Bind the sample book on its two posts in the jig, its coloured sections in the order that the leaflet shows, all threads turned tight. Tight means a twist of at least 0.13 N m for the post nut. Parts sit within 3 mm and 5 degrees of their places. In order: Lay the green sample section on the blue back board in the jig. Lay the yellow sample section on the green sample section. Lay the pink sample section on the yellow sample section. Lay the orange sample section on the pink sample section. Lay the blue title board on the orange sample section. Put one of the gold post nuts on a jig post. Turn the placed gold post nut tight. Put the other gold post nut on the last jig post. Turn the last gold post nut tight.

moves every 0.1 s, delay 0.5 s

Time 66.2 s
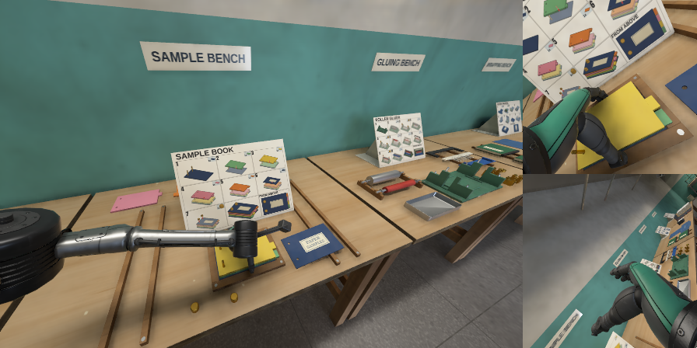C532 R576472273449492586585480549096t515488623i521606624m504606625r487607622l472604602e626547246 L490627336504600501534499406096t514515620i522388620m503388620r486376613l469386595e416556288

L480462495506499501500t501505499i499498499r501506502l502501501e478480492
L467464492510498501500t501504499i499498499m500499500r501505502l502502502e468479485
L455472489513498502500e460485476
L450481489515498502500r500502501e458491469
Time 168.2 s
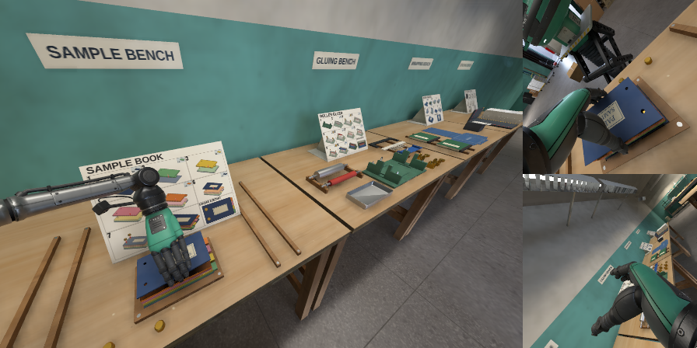C532 R576472273449492586585480549096t515488623i521606624m504606625r487607622l472604602e626546245 L440615323509599508454497589096t518504625i522381618m502384625r487384619l472389598e392544273

L500501500
L500501500
L500501500
hold
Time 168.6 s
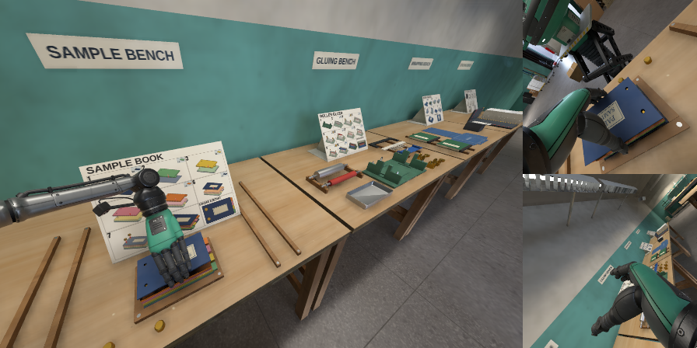C532 R576472273449492586585480549096t515488623i521606624m504606625r487607622l472604602e626546245 L440616323509599508454497589096t518504625i522381618m502384625r487384619l472389598e392544273

hold
hold
L500500500
L500501500501501500500
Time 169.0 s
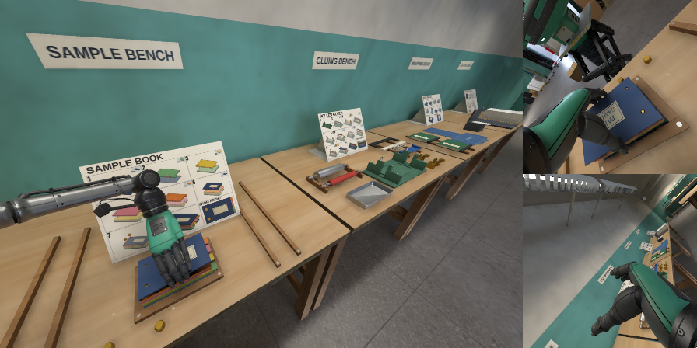C532 R576472273449492586585480549096t515488623i521606624m504606625r487607622l472604602e626546245 L440617323509599508454497589096t518504625i522381618m502384625r487384619l472389598e392544273

hold
L499501499
L499501499
L500502500
hold
L500501500
L500501500
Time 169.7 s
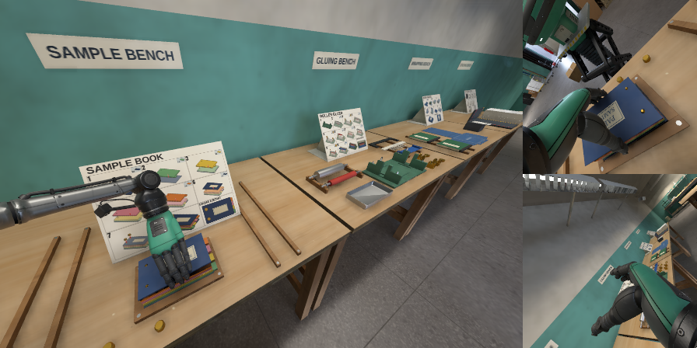C532 R576472273449492586585480549096t515488623i521606624m504606625r487607622l472604602e626546245 L440617323509599508455497589096t518504625i522381618m502384625r487384619l472389598e392545273

L500501500
L500501500499500501500
Le502497502
hold
